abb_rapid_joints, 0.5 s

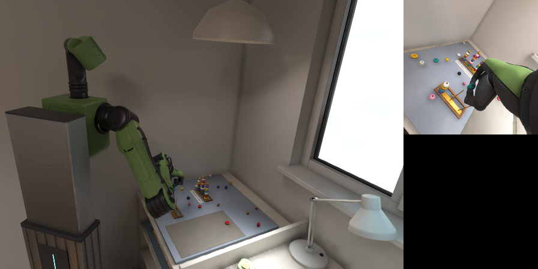R joints -30 37 138 -79 57, 322 -302 922, 2 -1 -100, 87 -49 3, 4, tips 18 33 106, 19 58 109, 7 44 66, -10 41 59. Torso joints 795. Base. Camera -734 -671 1624, 92 21 -33, 25 -97 7
MoveAbsJ [-30.1,37.2,137.8,-78.6,57.1], vmax, fine, tool0;
g_MoveTo 3.5;
Set_thumb [18.3,32.9,106.4];
Set_index [18.7,58.3,108.7];
Set_middle [6.7,44.5,66.1];
Set_ring [-9.8,41.5,58.8];
Set_torso [795.1];
Set_base [0.0,0.0,0.0];

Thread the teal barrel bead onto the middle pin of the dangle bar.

MoveAbsJ [-31.4,37.2,136.2,-72.7,52.8], vmax, fine, tool0;
g_MoveTo 0.0;
Set_thumb [18.4,35.2,105.1];
Set_index [19.3,54.0,106.7];
Set_middle [6.7,44.0,66.8];
Set_ring [-9.8,41.0,59.0];
